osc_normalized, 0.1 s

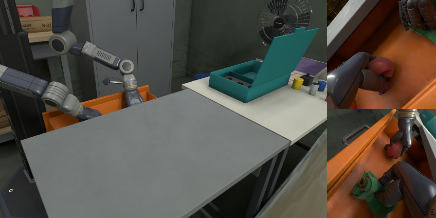R 329 135 701, 0 0 -100, 11 99 0, 11, tips 14 22 124, 21 48 125, 4 48 126, -13 49 122, -27 84 110. L 348 318 690, 0 0 -100, -94 33 0, 0, tips 23 -49 118, 21 -73 124, 2 -50 127, -13 -52 121, -28 -68 109. Base. Camera 1084 -205 1262, -62 61 -49, 68 73 3

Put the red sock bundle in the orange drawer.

[0.000, 0.000, 0.000, 0.000, 0.000, 0.000, 1.00, 0.001, -0.007, 0.007, 0.000, 0.000, 0.000, 0.000, 0.000, 0.000, 0.000, 0.000, 0.000, 0.000, 0.000, 0.000, 0.000, 0.000, 0.000, 0.000, 0.000, 0.000, 1.00, 0.000, 0.004, 0.008, 0.000, 0.000, 0.000, 0.000, 0.000, 0.000, 0.000, 0.000, 0.000, 0.000, 0.000, 0.000, 0.000, 0.000, 0.000]
